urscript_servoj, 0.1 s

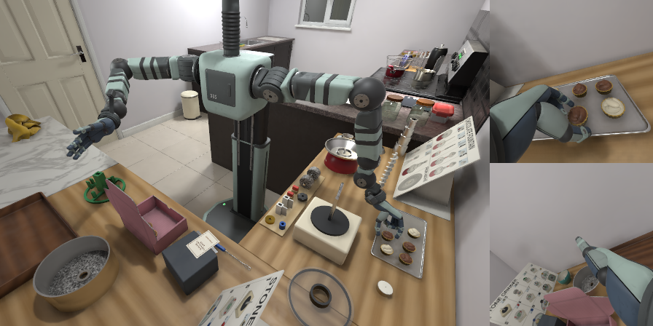R joints 90 60 73 115 -8 15 -4, 563 -85 317, 22 97 -11, 97 -23 -11, 24, tips 47 87 62, 22 119 83, 4 128 86, -15 121 82. L joints 149 75 -68 94 -14 38 38, 139 710 20, 46 20 -86, 37 -93 -1, 31, tips 13 -9 105, 12 -68 105, 5 -36 62, -8 -34 55. Torso joints 779. Base. Camera 810 564 651, -68 -44 -58, -55 83 2
servoj([1.5739, 1.0419, 1.2820, 1.9995, -0.1405, 0.2549, -0.0627]) # right
rq_move(179) # right
set_thumb([0.047, 0.087, 0.062]) # right
set_index([0.022, 0.119, 0.083]) # right
set_middle([0.004, 0.128, 0.086]) # right
set_ring([-0.015, 0.121, 0.082]) # right
servoj([2.6074, 1.3117, -1.1925, 1.6387, -0.2433, 0.6593, 0.6617]) # left
rq_move(158) # left
set_thumb([0.013, -0.009, 0.105]) # left
set_index([0.012, -0.068, 0.105]) # left
set_middle([0.005, -0.036, 0.062]) # left
set_ring([-0.008, -0.034, 0.055]) # left
set_torso([0.779])
set_base([0.000, 0.000, 0.0000])

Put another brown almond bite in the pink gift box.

servoj([1.5747, 1.0410, 1.2823, 2.0001, -0.1395, 0.2563, -0.0622]) # right
set_index([0.022, 0.121, 0.081]) # right
set_middle([0.004, 0.129, 0.085]) # right
set_ring([-0.015, 0.121, 0.081]) # right
servoj([2.6080, 1.3156, -1.1897, 1.6368, -0.2382, 0.6624, 0.6603]) # left
rq_move(178) # left
set_thumb([0.012, -0.013, 0.105]) # left
set_index([0.012, -0.063, 0.105]) # left
set_base([0.000, 0.000, 0.0001])
